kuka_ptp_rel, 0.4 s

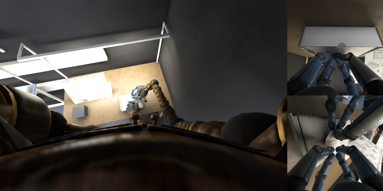R joints -25 5 5 72 46 -75 -50, 478 115 108, -15 69 -70, 58 64 50, 12, tips 0 -16 179, 16 0 179, 0 16 179, -15 0 178. L joints 78 -58 -20 98 53 -26 -148, 403 121 99, 69 16 -71, -64 58 -50, 1, tips 0 9 180, 10 -1 180, -1 -11 179, -13 0 178. Torso joints 712. Base. Head 2 69. Camera 90 0 1130, 36 1 -93, 3 -100 0

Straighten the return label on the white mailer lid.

R: PTP_REL {A1 -0.49, A2 1.74, A3 -0.54, A4 -5.81, A5 0.88, A6 3.51, A7 -2.33}
R: GRIP(11.8)
L: PTP_REL {A1 0.15, A2 0.12, A3 -0.11, A4 -0.20, A5 -0.12, A6 0.05, A7 0.03}
L: GRIP(0.0)
L: SET_middle({middle_x 0.0, middle_y -0.8, middle_z 0.9})
